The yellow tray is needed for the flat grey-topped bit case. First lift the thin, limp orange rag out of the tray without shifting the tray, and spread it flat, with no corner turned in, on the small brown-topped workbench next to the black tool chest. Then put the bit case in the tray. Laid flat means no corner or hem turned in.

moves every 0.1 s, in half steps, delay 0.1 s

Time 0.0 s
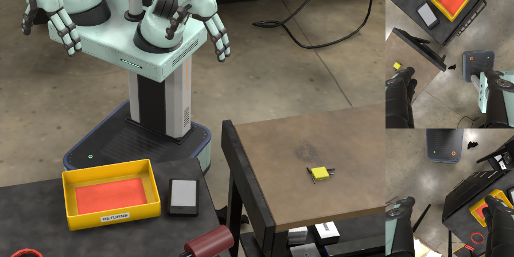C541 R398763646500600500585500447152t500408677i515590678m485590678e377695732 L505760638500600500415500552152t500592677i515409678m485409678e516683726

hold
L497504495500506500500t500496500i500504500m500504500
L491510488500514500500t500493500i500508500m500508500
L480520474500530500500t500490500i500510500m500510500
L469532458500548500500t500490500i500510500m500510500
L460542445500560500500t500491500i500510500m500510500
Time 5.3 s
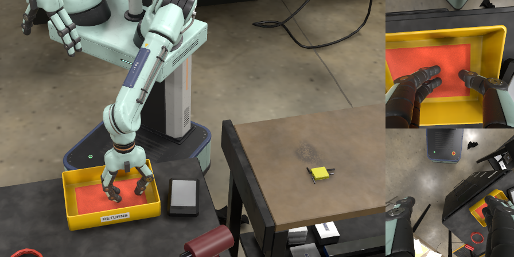C541 R398763646500600500585500447152t500408677i515590678m485590678e377695732 L456844571500600499597500523038t500531676i515470678m485470678e491730640

hold
Lt500497500i500503500m500503500
Lt500496500i500505500m500505500
L498508500t500496500
L498508500t500496500i500505500m500505500
Lt500496500i500505500m500505500
Li500505500m500505500
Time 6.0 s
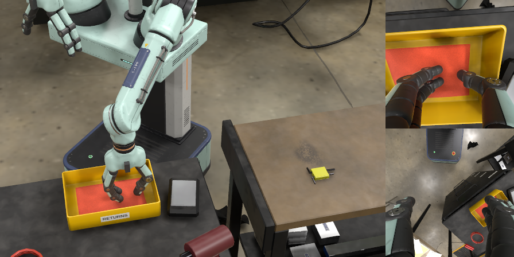C541 R398763646500600500585500447152t500408677i515590678m485590678e377695732 L456844571500600499597500523029t500527676i515476678m485476678e491730640

Lt500496501i500505500m500505500
Li500505500m500505500
L498510502t500496501i500505500m500505500
L498510502t500496500i500505500m500505500
Lt500501500i500505500m500505500
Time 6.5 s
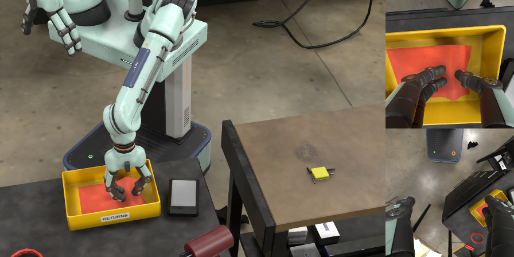C541 R398763646500600500585500447152t500408677i515590678m485590678e377695732 L457844571500600499597500523016t500522676i515483678m485483678e491730640

L498508500t500502500i500505500m500505500
Li500505500m500505500
Li500505500m500505500
L500508502i500505500m500505500
Lt500501501i500505500m500505500
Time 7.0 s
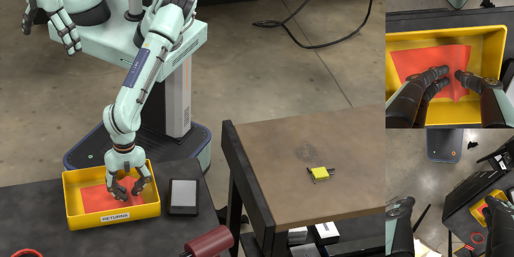C541 R398763646500600500585500447152t500408677i515590678m485590678e377695732 L456844571500600499597501523010t500522676i515490678m485490678e491730640

Li500505500m500505500
L500510502i500505500m500506500
L500510502t500495499i500505498m500505498
Lt500488496i500509496m500509495
L500508502t500483494i500511494m500512494
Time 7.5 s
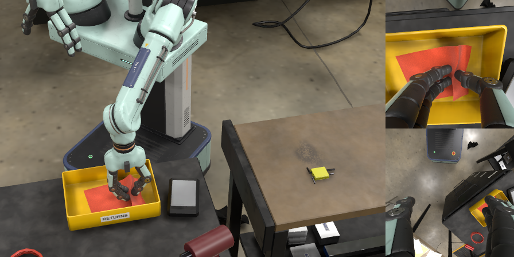C541 R398763646500600500585500447152t500408677i515590678m485590678e377695732 L456844571499600499597501523001t500520676i515497677m485496678e491730640

hold
L500506502
Li500509496
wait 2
L498490500
L496478501
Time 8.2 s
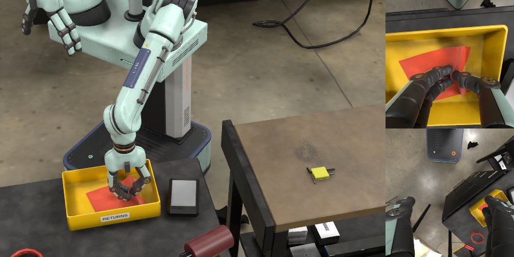C541 R398763646500600500585500447152t500408677i515590678m485590678e377695732 L456844571499600499597501523000t500516674i515498676m485498677e491730640

L494454499i500510495
L491434498
L489420498
L489414498
L489404498
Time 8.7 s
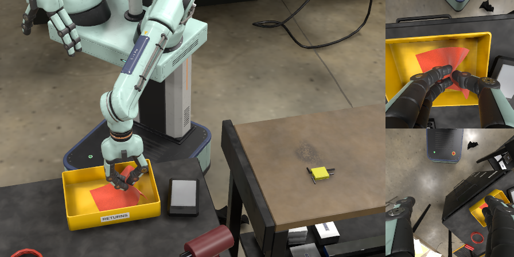C541 R398763646500600500585500447152t500408677i515590678m485590678e377696732 L455831570499600499597501523000t500516674i515498677m485498677e490724644

L489396498
L492392500
L495396503
L513408516
L530426528
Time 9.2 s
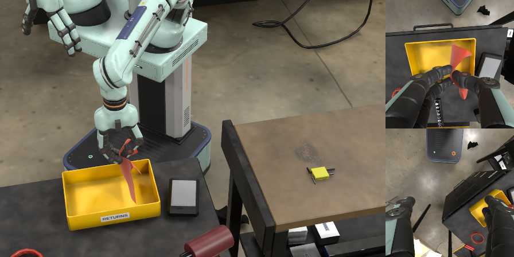C541 R398763646500600500585500447152t500408677i515590678m485590678e377696732 L452804570499600499597501523000t500516674i515498677m485498677e489715650

L532452528
L524476519
L513494512
hold
hold
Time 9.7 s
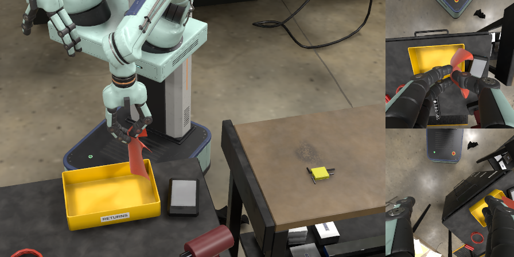C541 R398763646500600500585500447152t500408677i515590678m485590678e377696732 L459792576499600499597501523000t500516674i515498677m485498677e493708658

hold
hold
hold
L510500508
L524500519
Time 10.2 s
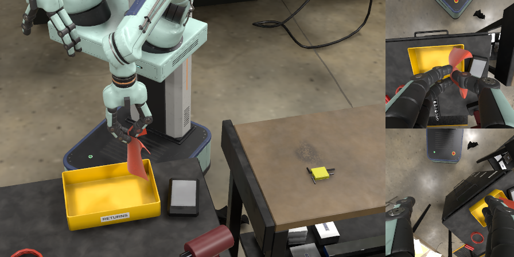C541 R398763646500600500585500447152t500408677i515590678m485590678e377695732 L459792576499600499597501523000t500516674i515498677m485498677e493708657

L548500535
L568498551
L581500563
L586504568
L588512567502500500500
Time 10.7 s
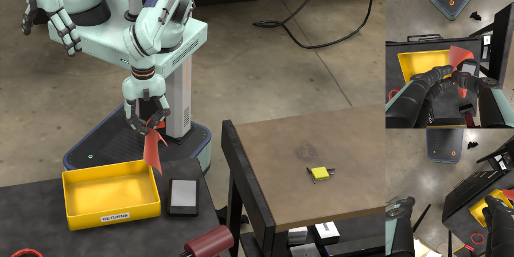C541 R398763646500600500585500447152t500408677i515590678m485590678e377696732 L473792587499600499597501523000t500516674i515498677m485498677e502700668

L590518567
L590522567
L588526567
L587532564
L588540557
